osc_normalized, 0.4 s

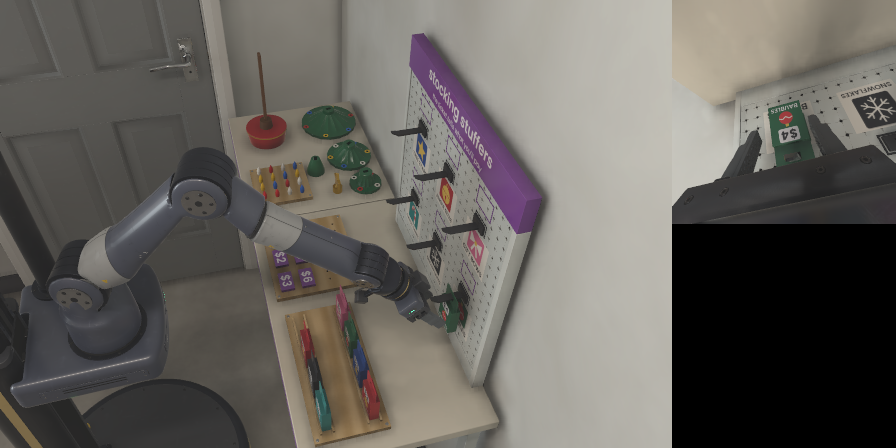R 729 -169 148, 64 -4 -76, 3 100 -2, 66. Base. Camera 336 -869 1177, 18 68 -71, 97 -26 0

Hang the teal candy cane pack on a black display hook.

[-0.408, -0.110, 0.065, -0.269, -0.002, -0.048, -0.18, 0.000, 0.000, 0.000]
